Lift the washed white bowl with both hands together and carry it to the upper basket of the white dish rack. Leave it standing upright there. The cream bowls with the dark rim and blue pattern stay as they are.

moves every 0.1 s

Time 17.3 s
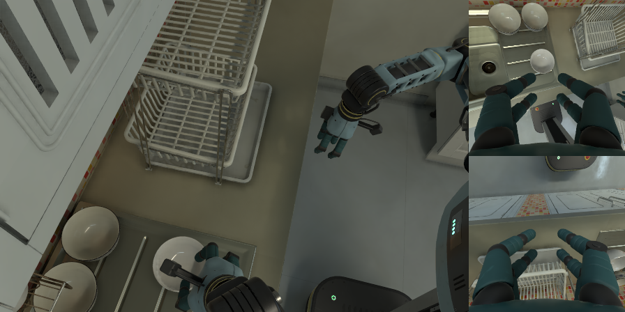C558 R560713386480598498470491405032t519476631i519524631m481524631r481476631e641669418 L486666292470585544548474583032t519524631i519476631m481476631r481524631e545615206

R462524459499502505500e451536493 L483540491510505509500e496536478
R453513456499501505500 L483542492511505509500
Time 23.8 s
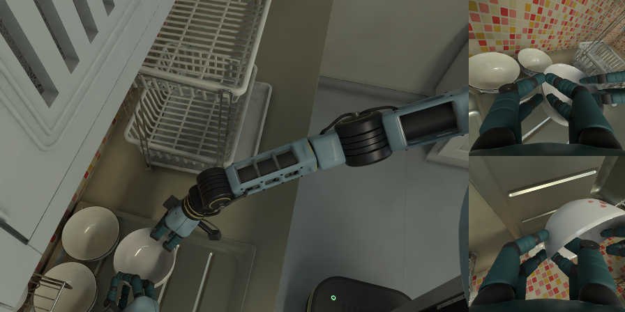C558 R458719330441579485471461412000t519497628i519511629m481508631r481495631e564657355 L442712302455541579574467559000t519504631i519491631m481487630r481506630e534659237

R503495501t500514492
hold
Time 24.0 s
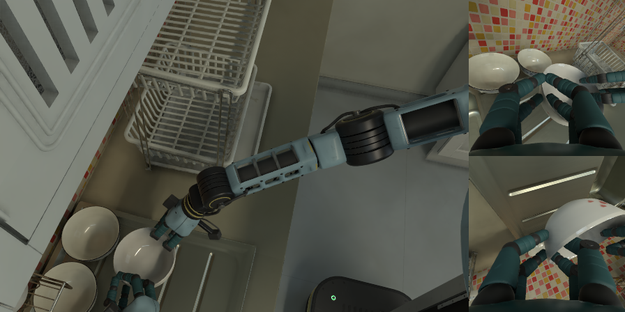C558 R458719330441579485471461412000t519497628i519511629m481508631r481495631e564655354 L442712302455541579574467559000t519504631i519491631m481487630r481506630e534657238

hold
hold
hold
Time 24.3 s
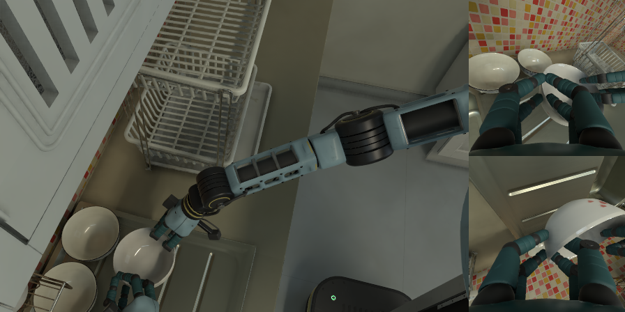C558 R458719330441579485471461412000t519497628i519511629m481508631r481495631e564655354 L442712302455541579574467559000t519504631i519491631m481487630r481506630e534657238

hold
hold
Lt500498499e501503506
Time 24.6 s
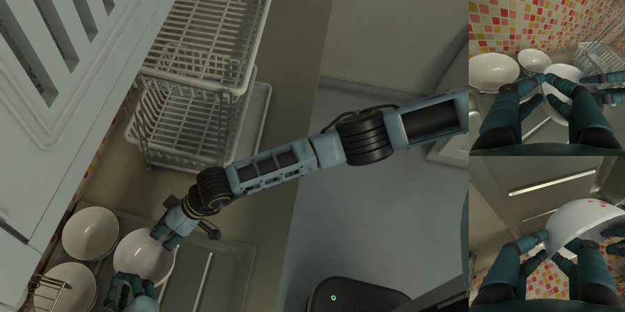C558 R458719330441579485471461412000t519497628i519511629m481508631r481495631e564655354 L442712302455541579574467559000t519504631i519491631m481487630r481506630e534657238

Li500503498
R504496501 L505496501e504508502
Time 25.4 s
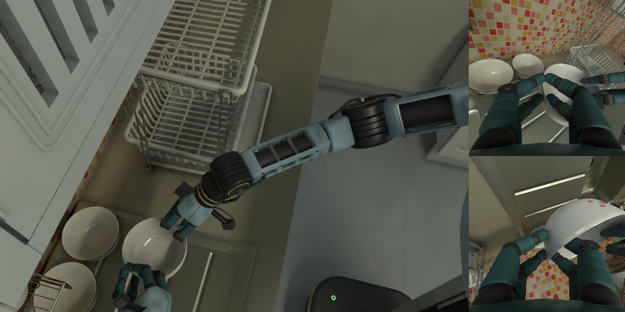C558 R468705332440579484471461413000t519497628i519511629m481508631r481495631e571663369 L451697304454542578573468560000t519504631i519491630m481487630r481506630e538657220

R540442515500498500500 L543441513500499500500
R538441519500497500500t499513493e514496539 L542442517501499500500
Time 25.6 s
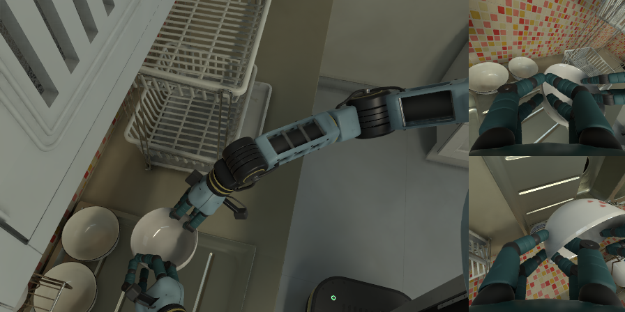C558 R474695334440579484472461412000t519497628i519511629m481508631r481495631e574664376 L457688306453542578573468561000t519504631i519491630m481487630r481506630e537650212

R536442524 L541443522501499499500
R535443529500497500500 L540444527501499499500
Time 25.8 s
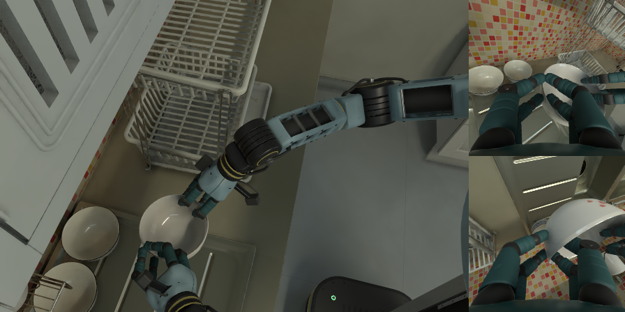C558 R479686338440579483473461412000t518496629i519511629m481508631r481495630e576663382 L463679309453542578572468561000t519504631i519491630m481488630r481506630e536641208

R533444533 L538444531500498499500
R532445536499497500500 L536444534500497500500e495495506
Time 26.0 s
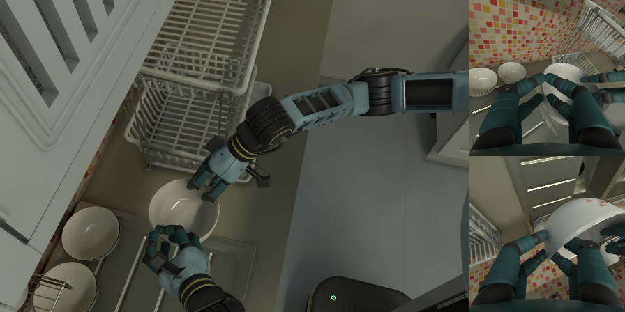C558 R484678343441579483475461411000t518496629i519511629m481508631r481495630e579662388 L469671314452542577571467562000t519504631i519491630m481487630r481506630e536639207

R530445539499497500500 L533444537e491494513
R529446540 L532445538501497501500e488493519
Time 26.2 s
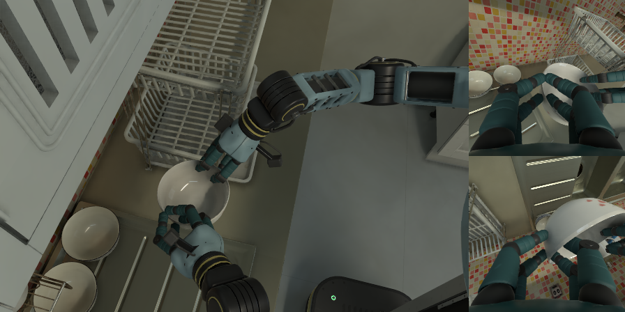C558 R489669349441578481476461411000t518496629i519511629m481508631r481495631e581660393 L475662320451542576570468563000t519504631i519491630m481487630r481506630e535638208

R529446541500497499500 L531446539
R529446541 L531447538500497500500
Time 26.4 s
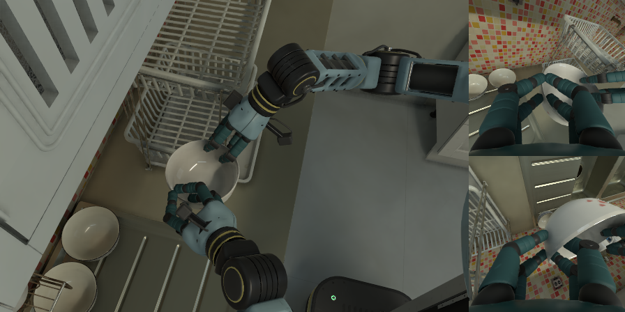C558 R494661355441579481477461411000t518496629i519511629m481508631r481495631e583657398 L479653326449542576569468564000t519504631i519491630m481487630r481506630e533637211

R529446541500497500500 L531447539
R528447542 L531449540500498500500
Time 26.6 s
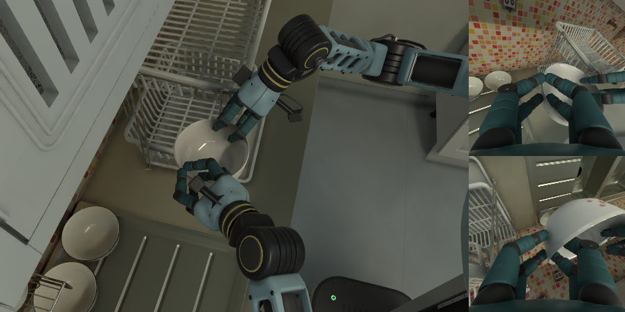C558 R498652362442579480478461410000t518496629i519511629m481508631r481495631e585653402 L484645332448542575568468565000t519504631i519491630m481487630r481506630e531635216

R526451546500498500500 L529452544500498500500
R524455551500498500500 L527456549
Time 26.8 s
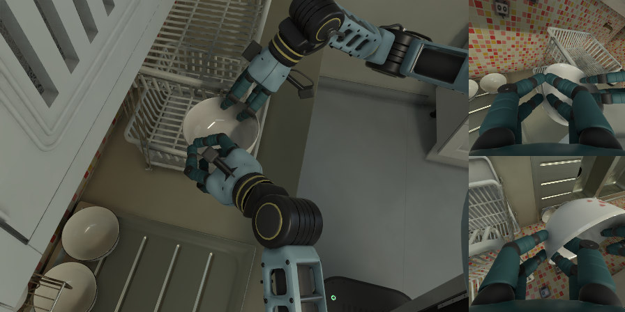C558 R502645369442579479479461410000t518496629i519511629m481508631r481495631e587650406 L488637339448542574568468566000t519504631i519491630m481487630r481506630e528633223

R520462557t500514493i500477487m500465475 L522463555
R515469562 L517470561
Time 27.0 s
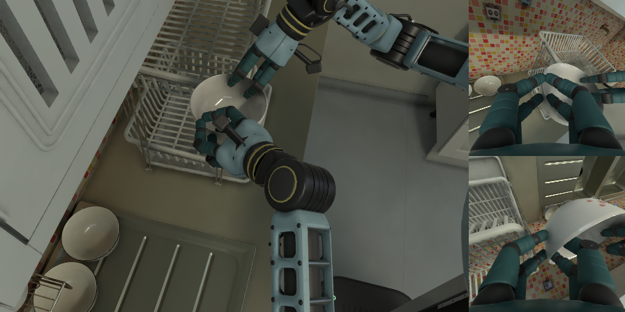C558 R505639378442579479480461410000t518496629i519511629m481508631r481495631e590647409 L492632348447542574567468567000t519504631i519491630m481487630r481506630e526630232

R510478566 L511479565
R505487568 L506487568
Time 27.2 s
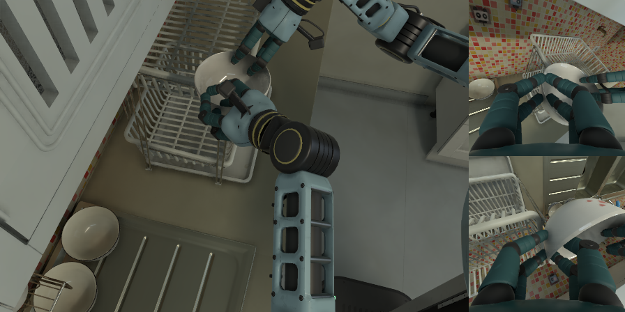C558 R506636389442579478480461410000t519496629i519511629m481508631r481495631e593644412 L493628359447542574567468567000t519504631i519491630m481487630r481506630e525627242

R502493569 L502494568
R498498568 L499499567501500501500
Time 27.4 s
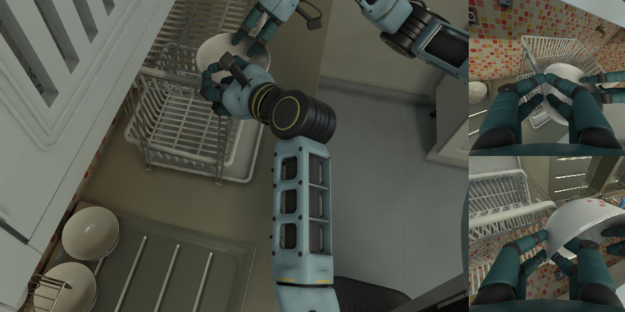C558 R507635401443579478480461410000t519496629i519511629m481508631r481495631e595642414 L493628371448543574567468567000t519504631i519491630m481487630r481506630e526625254

R493503565 L493505564
R489507557 L489509556
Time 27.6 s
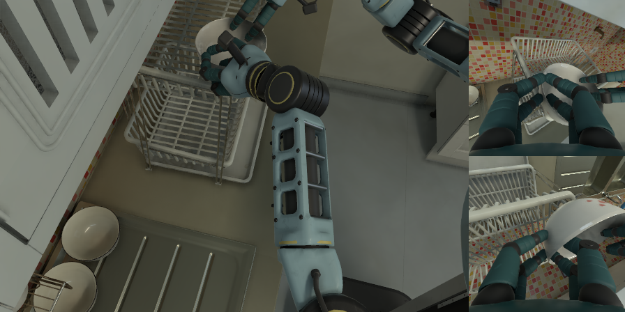C558 R505636411443579478481461410000t519496629i519511629m481508631r481495631e596640415 L492628382447542574567468567000t519504631i519491630m481487630r481506630e529624264

R487510543 L487511542
R488509528 L488510527
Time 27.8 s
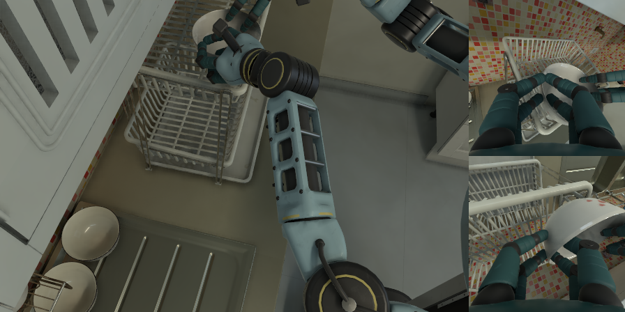C558 R503637419443579478481461410000t519496629i519511629m481508631r481495630e596639415 L490630389447542574567468567000t519504631i519491630m481487630r481506630e533623273

R492505513 L492506512
hold
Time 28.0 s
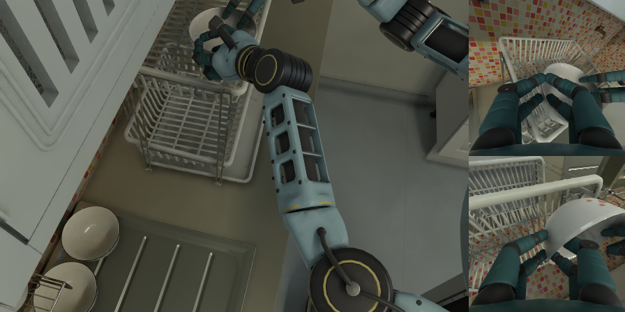C558 R502639421443579478481461410000t519496629i519511629m481508631r481495631e594638415 L489631392447542574567468566000t519504631i519491630m481487630r481506630e535623276

hold
hold
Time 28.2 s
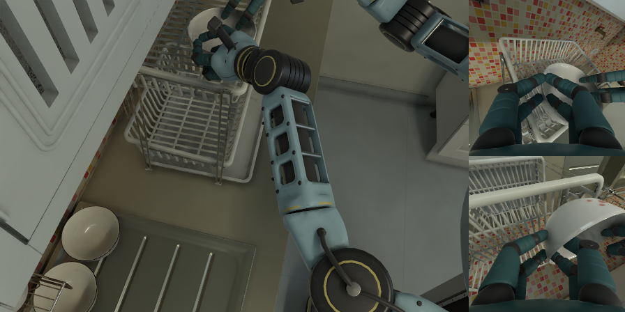C558 R501639421442579478480461410000t519496629i519511629m481508631r481495630e594638415 L488631391447542574567468566000t519504631i519491630m481487630r481506630e535623277

hold
hold
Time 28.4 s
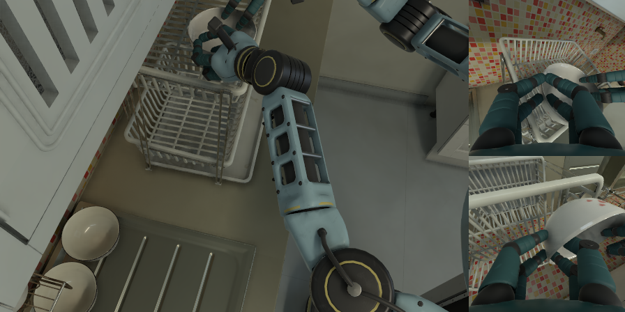C558 R501639421442579479480461410000t519496629i519511629m481508631r481495630e594638415 L488631391447542574567468566000t519504631i519491630m481487630r481506630e535623277

hold
hold
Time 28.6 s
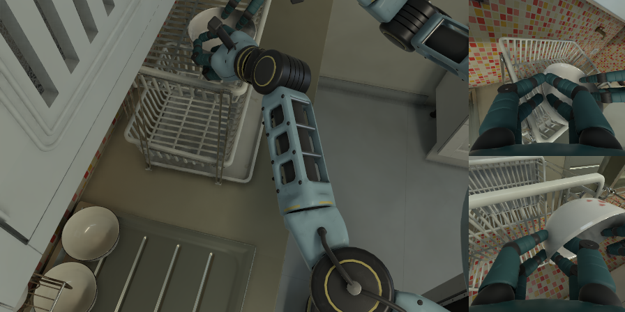C558 R501639422442579479480461410000t519496629i519511629m481508631r481495630e594638415 L488632392447542574567468566000t519504631i519491630m481487630r481506630e535623277

R502498497 L502498496
hold
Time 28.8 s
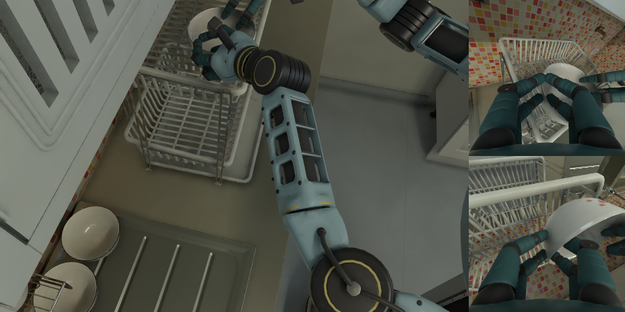C558 R501639421442579479480461410000t519496629i519511629m481508631r481495630e594638415 L488631391447542574567468566000t519504631i519491630m481487630r481506630e535623277

R502498497i500478488m500465474
L502499497
hold
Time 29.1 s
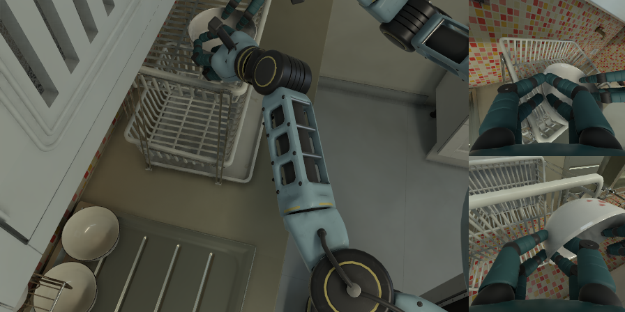C558 R502639421442579479480461410000t519496629i519511629m481508631r481495630e594638415 L489631391447542574567468566000t519504631i519491630m481487630r481506630e535623277

hold
R498505502499500503500 L498504501499500503500
R493514506498500506500 L495510506498500506500
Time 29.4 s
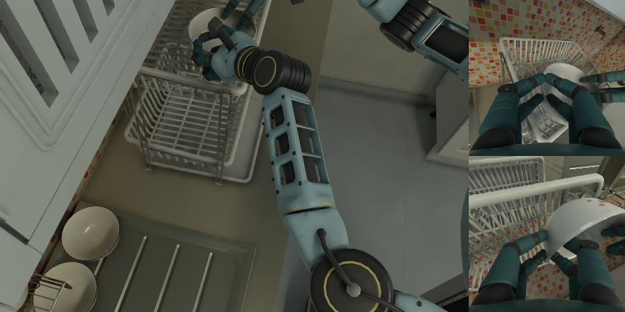C558 R501639421442578479481461410000t519496629i519511629m481508631r481495630e594638415 L488632391447541574568468567000t519504631i519491630m481487630r481506630e535623277

R489528510496500512500 L492519511497500512500
R486539513494501517500 L492526513496500517500
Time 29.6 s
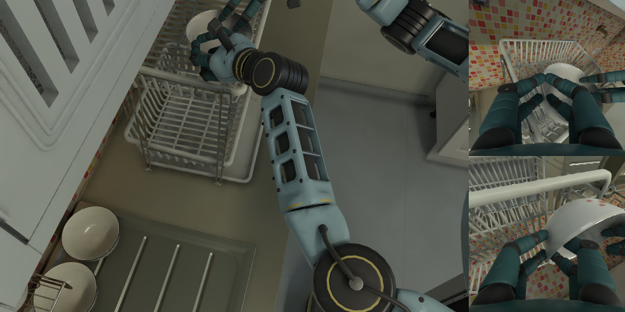C558 R499642423438575477483459410000t519496629i519511629m481508631r481495631e596641414 L487634393445540573569472567000t519504631i519491630m481487630r481506630e536624279

R489542511494501519500e519536495 L495529511495500519500
R492539507495501518500 L498529507496500517500e509510512
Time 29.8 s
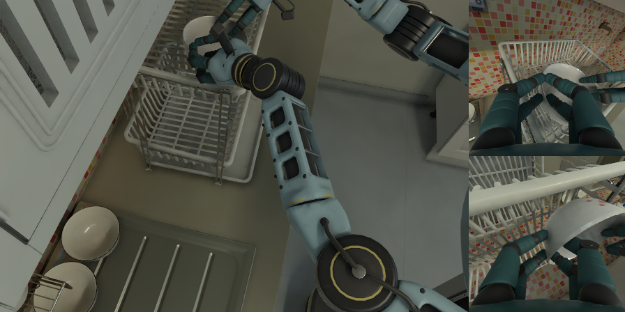C558 R497649425431568475487454412000t519496629i519511629m481508631r481495631e599646414 L485639396441536572571482568000t519504631i519491630m481487630r481506630e538625282

R497531502497501513500 L501524502497500513500e506507506
R499523499498501509500 L502518498498500509500e504504504
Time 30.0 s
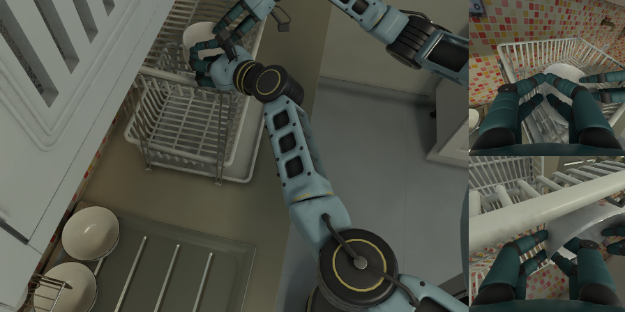C558 R495655426425561474491451413000t519496629i519511629m481508631r481495631e602652413 L485643397438532571573489568000t519504631i519491630m481487630r481506630e539627282

R501513498 L503511497e503501504
hold
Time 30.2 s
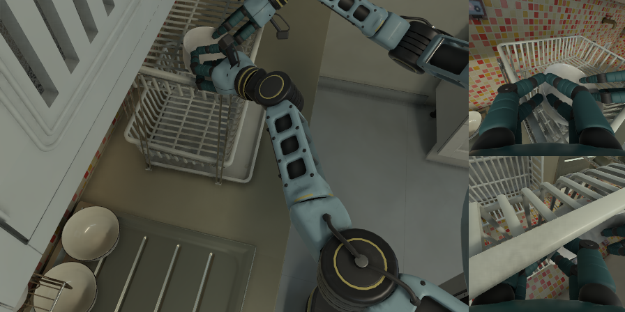C558 R495658426423558473493451413000t519496629i519511629m481508631r481495630e604654412 L485645397437530571573492568000t519504631i519491630m481487630r481506630e539627283

hold
hold
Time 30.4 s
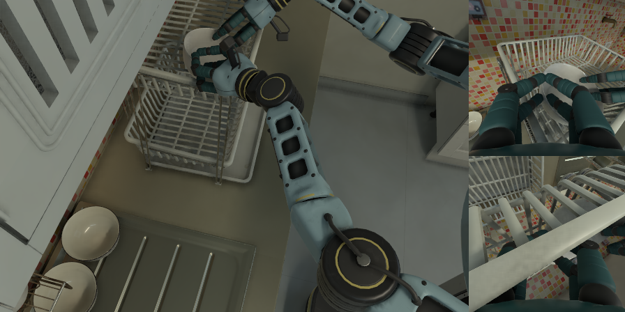C558 R495659426423558474493451413000t519496629i519511629m481508631r481495630e604654412 L485646397436530571573493568000t519504631i519491630m481487630r481506630e539627283

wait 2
L501498497t500500499i500502499m500501500r500499500
Rt500513493m500464473 L502498497t500507500i500496500m500498500r500505501
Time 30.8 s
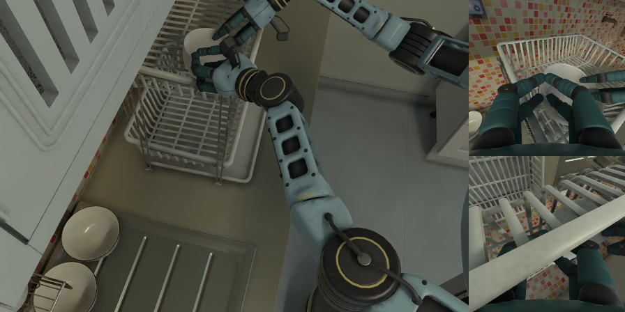C558 R495659426423558474492451413000t519496629i519511629m481508631r481495630e604654412 L485646397437530571573493568000t519504631i519491630m481487630r481506630e539627283

Lt500515501i500489501m500494501r500511501
R501499498 L503497496t500516501i500488501m500493501r500513501
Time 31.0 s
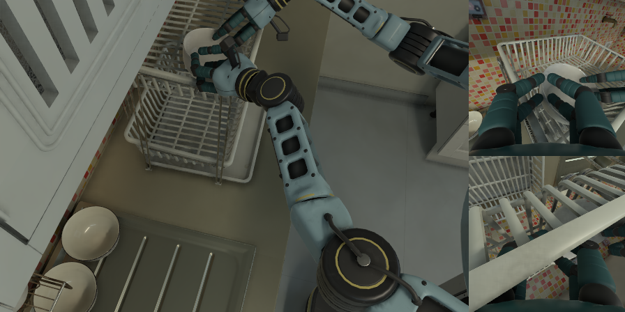C558 R495659426423558474492451413000t519496629i519511629m481508631r481495631e604654412 L485646397437530571573493568007t519511631i519487631m481486630r481510631e539627283

R499498497500500498500 L504494495
R498498497501500495500 L507489492t500504500i500496500m500496501
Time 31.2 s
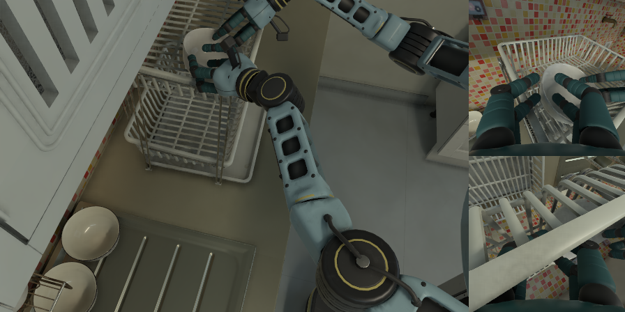C558 R495659426423558474492451413000t519496629i519511629m481508631r481495631e604654412 L485646396437530571573493568021t519519631i519481631m481482631r481517631e539627282

R496497497502500491500 L511482487500500499500r500502500
R494496496503500488500 L515476482501500496500m500499500
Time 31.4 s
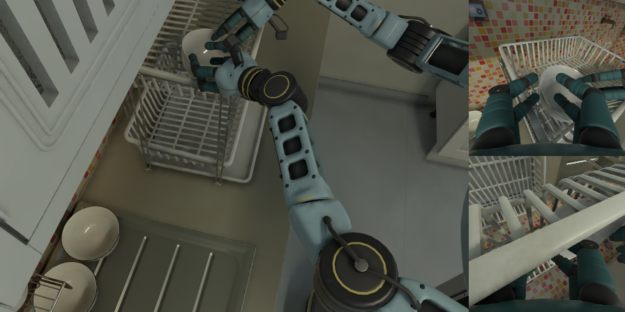C558 R494659426426562474490452413000t519496629i519511629m481508631r481495631e602652412 L487643395437530571573493568026t519521631i519479631m481480631r481520631e537626280

R494495495504500486500 L523473476502500492500
R494495495504500486500 L531472471503500488500t500499500i500501500
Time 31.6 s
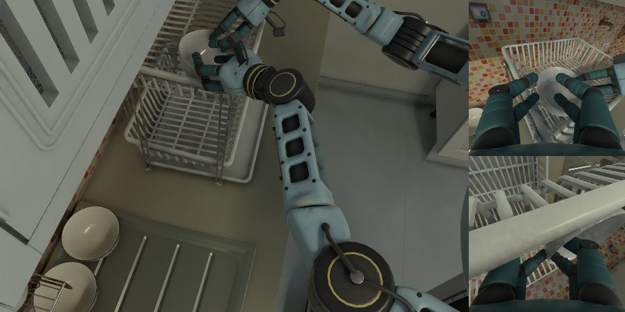C558 R493659426431568476486455412000t519496629i519511629m481508631r481495631e598649412 L489639392438532571572490568026t519521631i519479631m481480631r481520631e534624276

R495496495504500487500 L539476468504500485500
R496497497503500488500 L542482469504500485500
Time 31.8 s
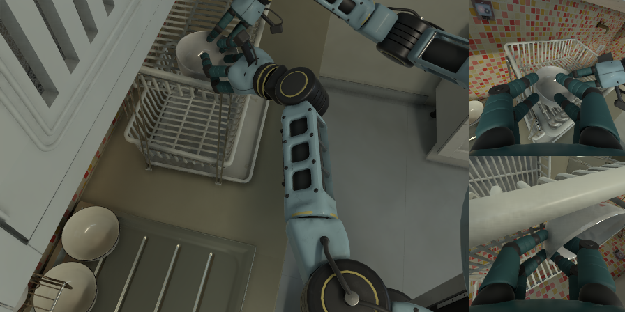C558 R492658425437574477483458411000t519496629i519511629m481508631r481495631e594646412 L495635387440535572571483568025t519520631i519480631m481480631r481520631e532622271

R498497497 L533489477503500489500
L520494487
